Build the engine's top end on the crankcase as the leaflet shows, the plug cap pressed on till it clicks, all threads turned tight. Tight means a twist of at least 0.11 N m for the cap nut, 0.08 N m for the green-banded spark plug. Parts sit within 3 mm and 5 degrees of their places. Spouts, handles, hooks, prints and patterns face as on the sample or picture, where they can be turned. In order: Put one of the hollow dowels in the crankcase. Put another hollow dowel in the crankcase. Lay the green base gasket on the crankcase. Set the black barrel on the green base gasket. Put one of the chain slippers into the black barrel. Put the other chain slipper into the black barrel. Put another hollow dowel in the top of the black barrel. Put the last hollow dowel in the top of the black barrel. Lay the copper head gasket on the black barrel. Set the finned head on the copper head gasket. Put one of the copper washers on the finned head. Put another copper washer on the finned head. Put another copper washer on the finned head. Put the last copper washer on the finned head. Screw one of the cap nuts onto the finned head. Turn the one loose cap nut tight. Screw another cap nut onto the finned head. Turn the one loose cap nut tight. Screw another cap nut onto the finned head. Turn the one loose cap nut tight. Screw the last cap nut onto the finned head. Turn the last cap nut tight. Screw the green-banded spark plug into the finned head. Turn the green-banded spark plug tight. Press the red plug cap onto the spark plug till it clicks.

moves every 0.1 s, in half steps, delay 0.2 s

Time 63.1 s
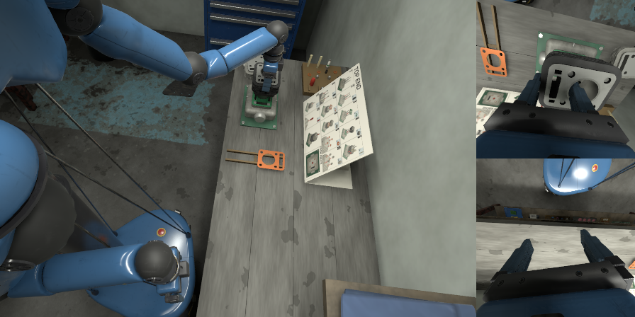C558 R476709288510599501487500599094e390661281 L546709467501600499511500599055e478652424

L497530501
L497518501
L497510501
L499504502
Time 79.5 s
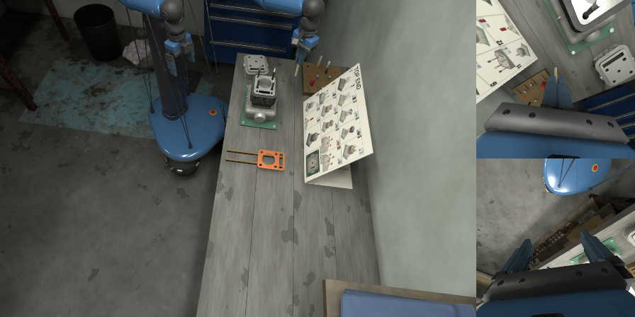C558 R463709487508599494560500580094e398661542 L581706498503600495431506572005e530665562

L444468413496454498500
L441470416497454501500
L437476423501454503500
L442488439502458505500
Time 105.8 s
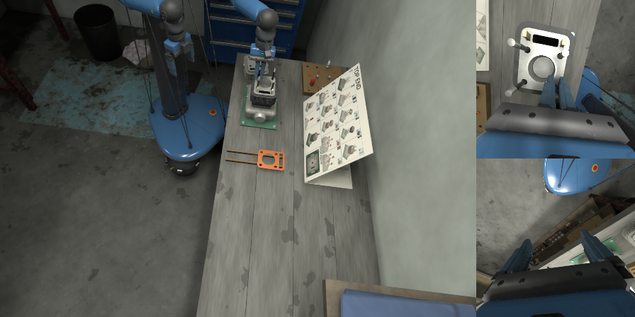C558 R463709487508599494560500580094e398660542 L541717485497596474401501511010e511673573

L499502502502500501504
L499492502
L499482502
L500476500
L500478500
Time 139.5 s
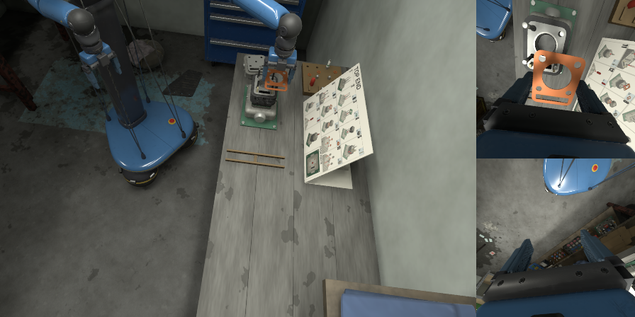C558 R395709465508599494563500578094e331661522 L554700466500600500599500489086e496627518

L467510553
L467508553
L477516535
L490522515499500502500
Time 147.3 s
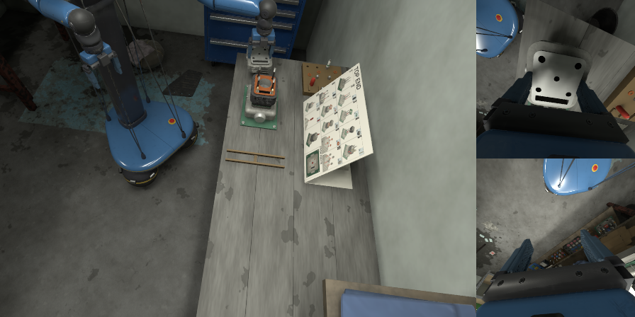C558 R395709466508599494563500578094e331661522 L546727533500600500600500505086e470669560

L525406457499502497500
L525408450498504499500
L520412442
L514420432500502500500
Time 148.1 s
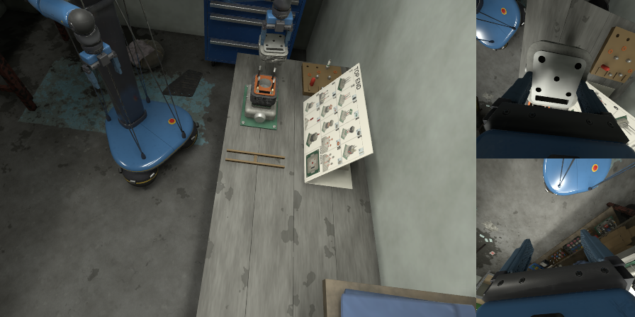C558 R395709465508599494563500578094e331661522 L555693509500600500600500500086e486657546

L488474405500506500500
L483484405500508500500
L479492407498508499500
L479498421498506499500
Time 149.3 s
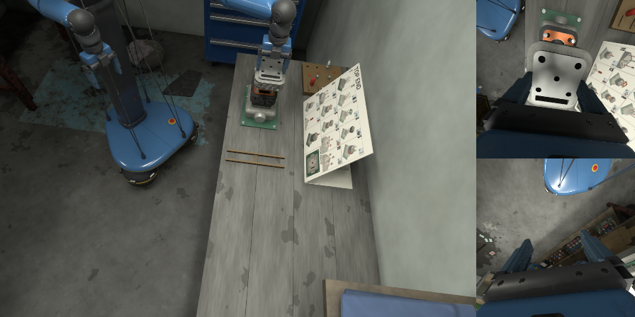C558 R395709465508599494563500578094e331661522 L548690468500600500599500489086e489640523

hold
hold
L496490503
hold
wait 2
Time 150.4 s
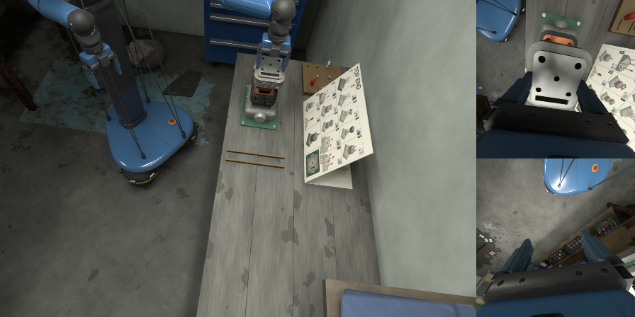C558 R395710465508599494563500578094e331661522 L547691472500600500599500489086e488643526

L497510505
L498508499
L497508501
L497500501
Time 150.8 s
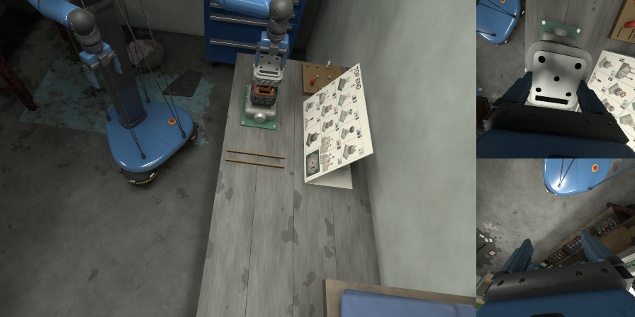C558 R395709466508599494563500578094e331661522 L547694477500600500599500489086e487647529

hold
hold
hold
L498510499
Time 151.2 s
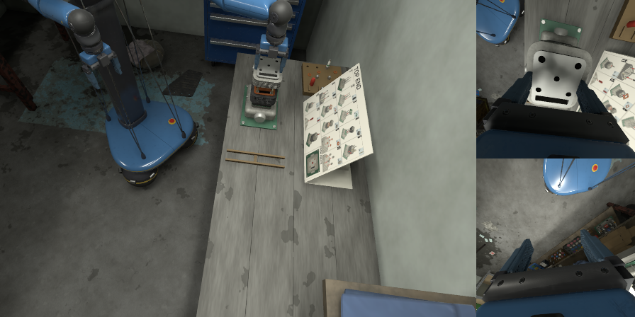C558 R395710465508599494563500578094e331661522 L547697477500600500599500489086e487647529

L498530499
L497536501
L499528502
L499518502
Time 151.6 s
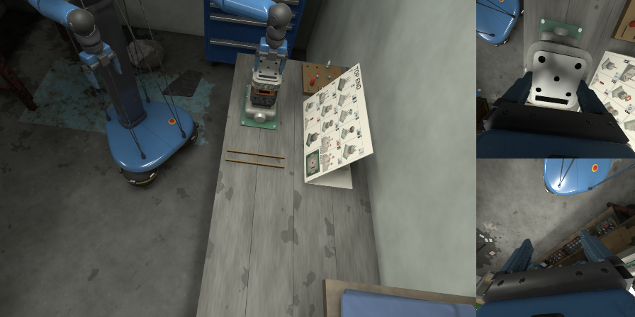C558 R395710465508599494563500578094e331661522 L547701477500600500599500489086e486647529

L497510501
L497508501
L497514501
L497520501
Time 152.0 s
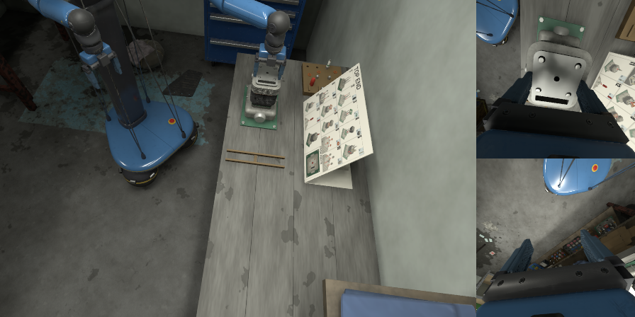C558 R395709465508599494563500578094e331660522 L547706477500600500599500489086e486647529

L497526501
L496528503
hold
hold
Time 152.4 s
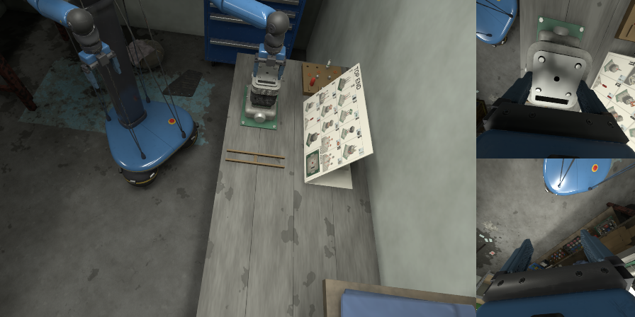C558 R394709466508599493563500578094e331660522 L547706477501600500599500489086e487646529

L496516503
L496506503
L496496503
L496486503
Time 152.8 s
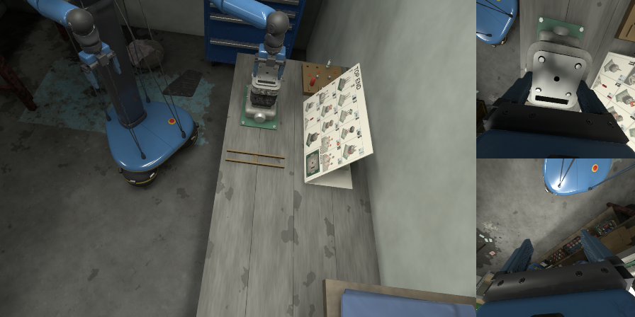C558 R394710466508599494563500578094e331661522 L547706477501600500599499489086e487647529

hold
L497486501
hold
hold
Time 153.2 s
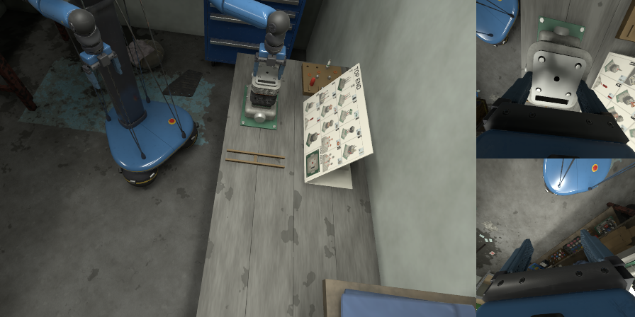C558 R395710465508600494563500578094e331661522 L547706477500600500599501489086e486648530

hold
hold
L500492500
hold
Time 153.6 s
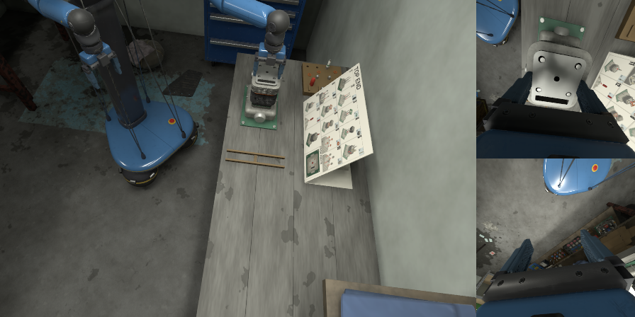C558 R395709465508599494563500578094e331661522 L547705477500600500599500489086e486648529

hold
hold
L498496499499500497500
L498502499
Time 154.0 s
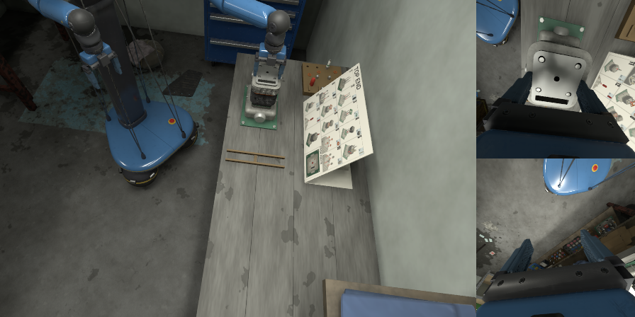C558 R395709465508599494563500578094e331661522 L547705477500600500599500489086e486648529

L498506499
L499504502
L499506502
L499508502
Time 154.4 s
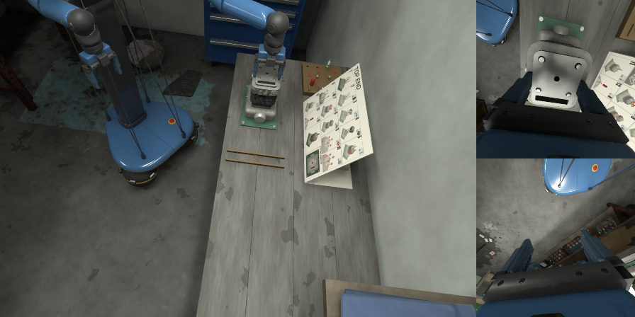C558 R395709465508599494563500578094e331661522 L547707477500600500599500489086e486648529

L500510500
L500510500
L499512502
hold
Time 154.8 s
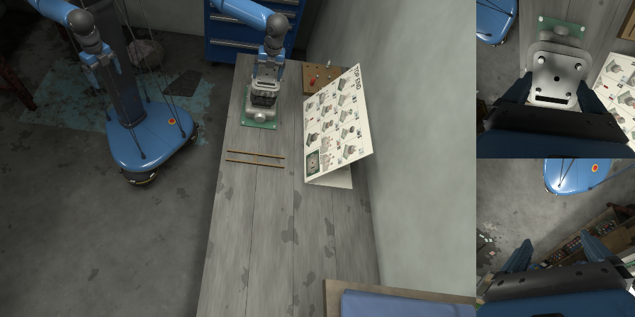C558 R395709465508599494563500578094e331660522 L547708477500600500599500489086e486647529

hold
L499510502498500499510
L499502502
hold
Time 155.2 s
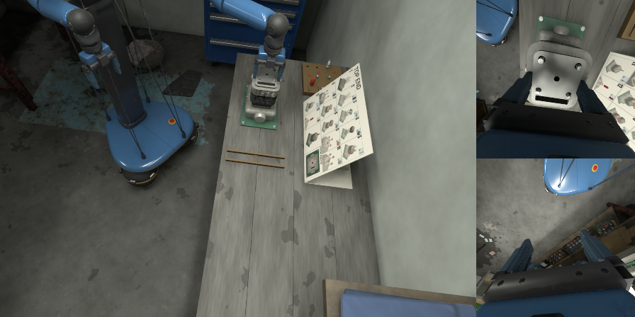C558 R394710466508599494563500578094e331660522 L547708477500600500599500489086e487647529

hold
hold
hold
hold
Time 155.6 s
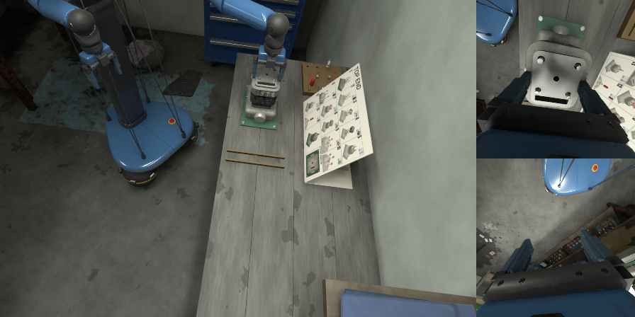C558 R395710465508599494563500578094e331661522 L547708477500600499599500489094e486648529

hold
L500480509504502497460
L501462523507504495460
L501464557512508490460
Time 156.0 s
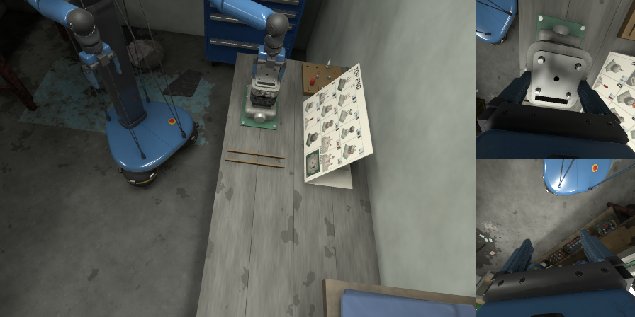C558 R395709465508599494563500578094e331661522 L547708477500600499599500489094e486648530

L501480591517514489460
L500500606521520491460
L496520609522526493467
L490544599521530495500
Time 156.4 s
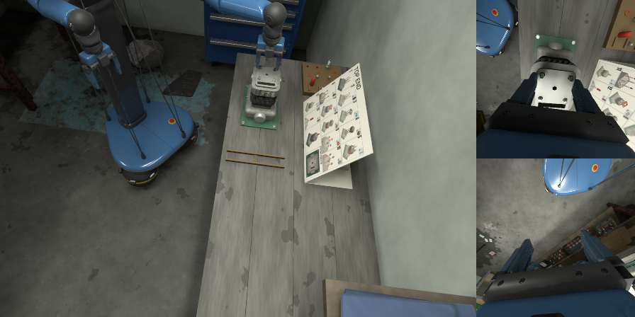C558 R395710465508599494563500578094e331661522 L548702489507599507598494482061e482654535

L486562585520534497500
L482572572519538499500
L479576564519540499500
L483564552515532497500
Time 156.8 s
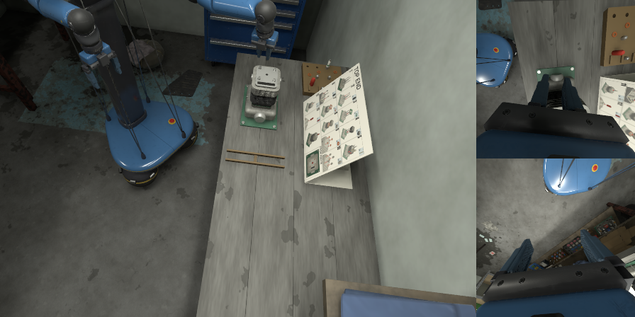C558 R395709466508599494563500578094e331661522 L546710510514597520591495460028e473663545

L488544539511522497500
L496522520505512498500
L499506506
hold
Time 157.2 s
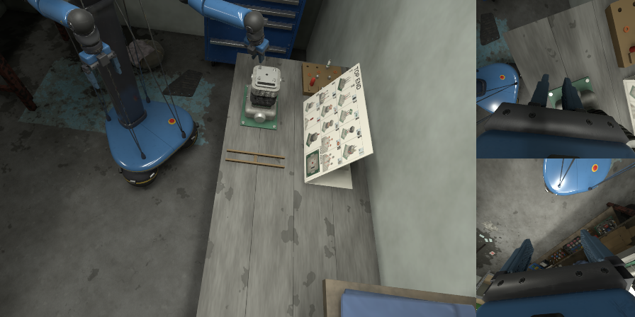C558 R395709465508599494563500578094e331661522 L543724522521594526579499439028e465669553

hold
hold
hold
B501500500
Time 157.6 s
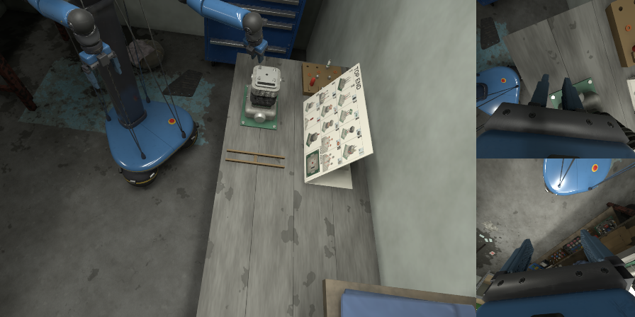C558 R395709465508599494563500578094e331661522 L543725523522594526578499437028e464669553

L500500500 B505502500
B510504500
B515506501
B519508501
B524510502
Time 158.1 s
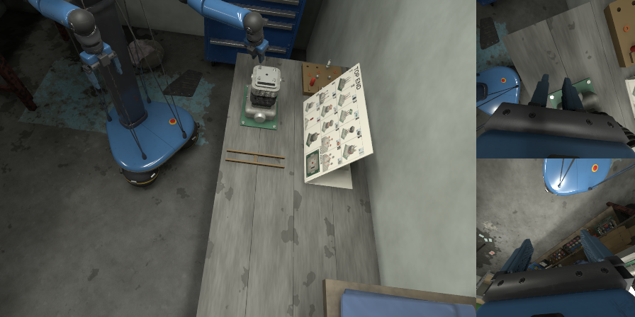C558 R396709465508599494563500578094e333661522 L544724522522594526578499437028e466669552

B528511502
B531512502
B534514501
B536515502
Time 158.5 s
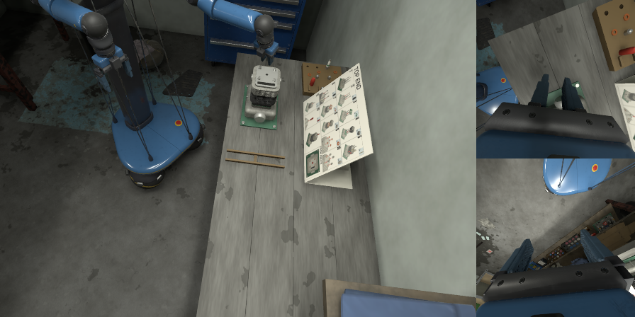C558 R408709462508599494562500578094e344660518 L555725520522594526578499438028e477669550

B538516502
B539516502
B540516502
B540516503
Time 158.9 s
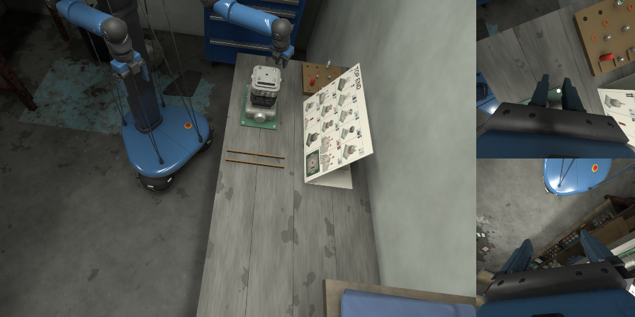C558 R424709457508599494562500579094e360661513 L572725516522594527579499438028e493669545

B539516502
B538516502
B536515502
B534514502
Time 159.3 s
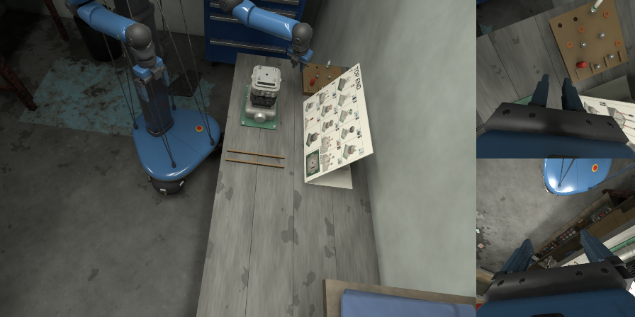C558 R444709452508599494561500579094e379661507 L590725512521594527579500439028e511669540

B530512502
B527511502
B523509501
B519508501
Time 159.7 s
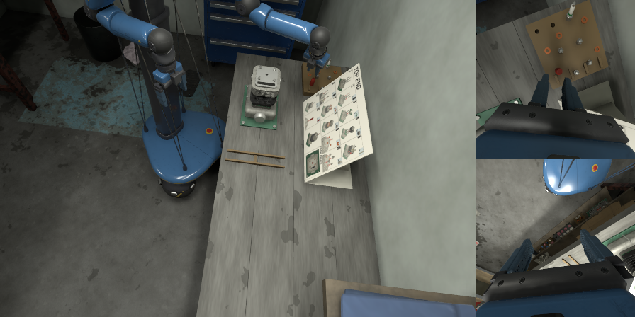C558 R460709447508599494561500579094e395661503 L607725508521594527579500439028e527669537

B513506501
B509504500
hold
hold
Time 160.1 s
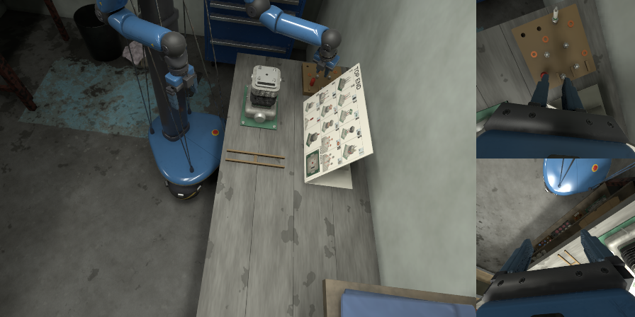C558 R469710445508600494561500580094e404661500 L616725506521594527580500440028e536669535

hold
hold
hold
hold
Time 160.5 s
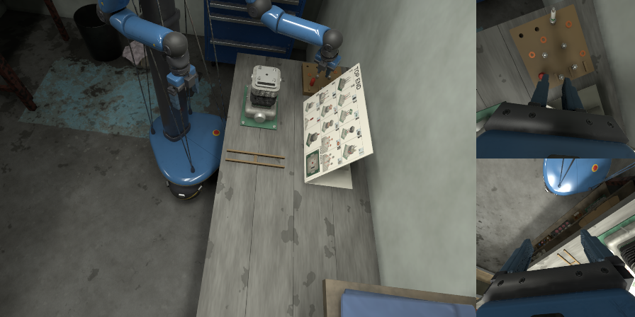C558 R470709445508599494561500580094e405661500 L616725506521594527580499440028e537669534

L496518525
L490536552
L486548572
L484554580
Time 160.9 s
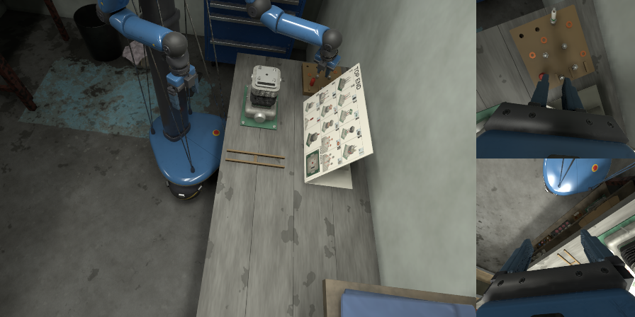C558 R470709445508599494561500579094e405661500 L616726508521594527580500440028e536670535

L487550570
L491538554
L495526534
L496518520
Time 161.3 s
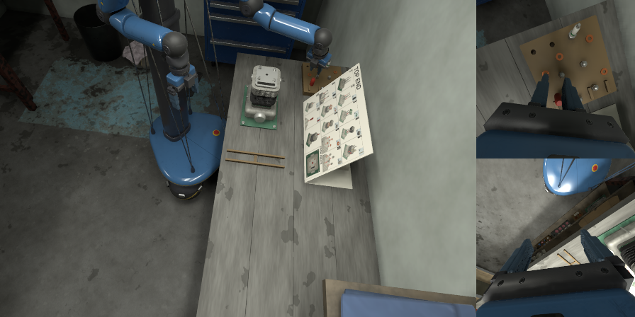C558 R470709445508599494561500580094e405661500 L613737524521594527580499440028e529673543

L496512512
L498508508
hold
hold
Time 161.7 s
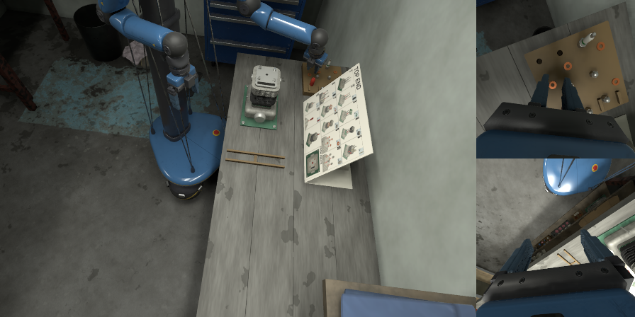C558 R470709445508599494561500580094e405661500 L612742530521594527580499439028e527674545

hold
L500512500
L498526499
L498526499
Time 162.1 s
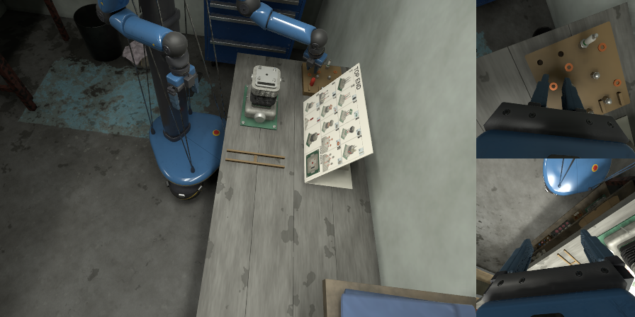C558 R470709445508599494561500580094e405661500 L612743530521594527580499440028e527674545

L500516500
L500508500
hold
hold
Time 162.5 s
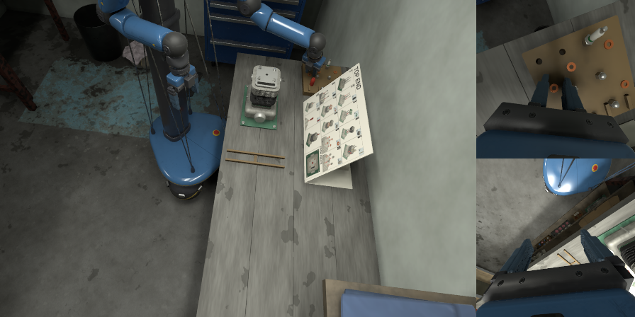C558 R470709445508599494561500580094e405661500 L612747530521594527580500439028e528673545

L500504500501500503472
hold
L500502500500500500500
hold
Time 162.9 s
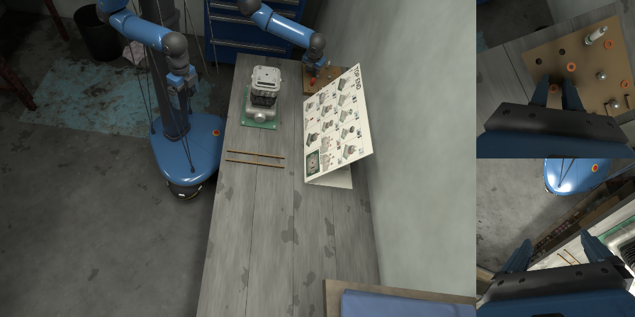C558 R470709445508599494561500580094e405660500 L612747530521594527580500439028e529673544

hold
hold
hold
hold
L488480496500510500500
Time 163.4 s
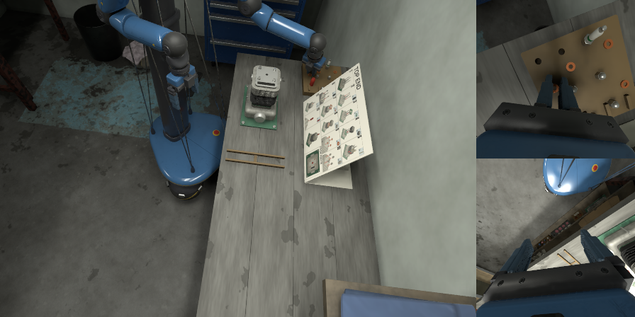C558 R470709445508599494561500579094e405661500 L612747530521594527580500439016e528673544

L477456488500522500500
L457440475500536500500
L437434464501546503500
L426434460501550503500
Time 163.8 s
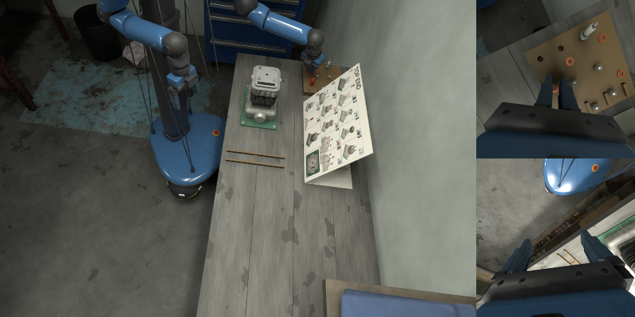C558 R470709445508599494561500580094e405661500 L609741528524594525572500431016e524674546

L424436459502550501500
L424440459502548501500
L426440460501546503500
L424440459501546503500
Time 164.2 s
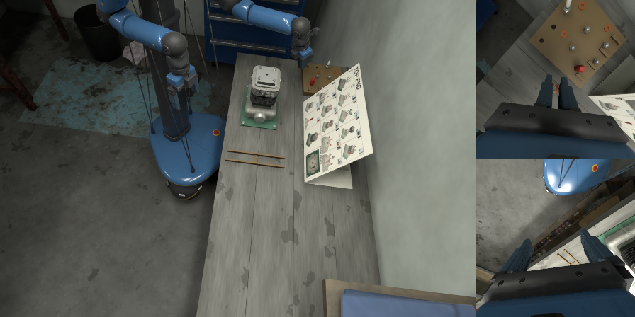C558 R470709445508599494561500580094e405661500 L592727519531594516542501409016e509676553

L422440458499546502500
L421440457500546500500
L420442455502544501500
L420448450501546503500
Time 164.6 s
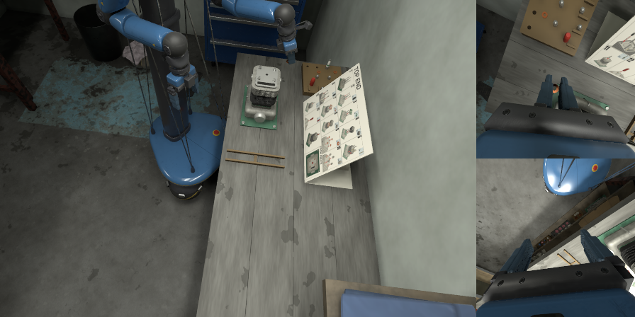C558 R470709445508599494561500580094e405661500 L576713511534594504508502400016e500675561

L422452447499548502500
L422460442499550502500
L425470437499550502500
L437484444497544501500
